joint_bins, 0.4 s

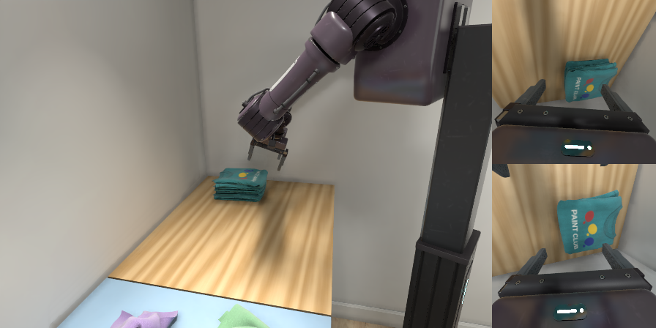R joints 83 27 -117 74 -43 -8 18, 604 -135 200, 30 11 -95, 81 49 32, 110. L joints 43 13 -66 79 -55 -59 56, 524 -30 199, 40 -8 -91, 81 49 31, 110. Torso joints 941. Base. Camera -218 869 610, 64 -69 -34, -74 -67 -3

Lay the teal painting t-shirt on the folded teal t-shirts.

132 117 138 133 110 126 145 255 118 140 157 153 59 113 166 255 128 128 128 128
